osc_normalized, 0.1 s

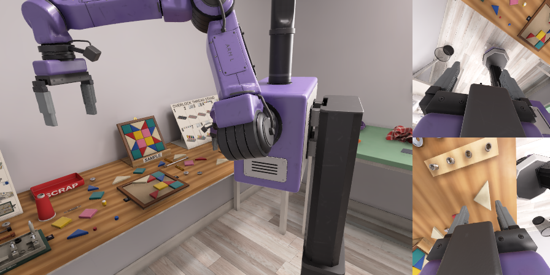R 424 -408 69, 0 0 -100, -91 42 0, 63. L 450 363 450, 0 0 -100, 0 -100 0, 94. Base. Camera -88 730 577, 43 -84 -33, -89 -44 -5

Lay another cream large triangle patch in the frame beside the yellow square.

[-0.001, -0.004, -0.064, 0.000, 0.000, 0.000, -0.34, 0.000, 0.000, 0.000, 0.000, 0.000, 0.000, -1.00, 0.000, 0.000, 0.000]
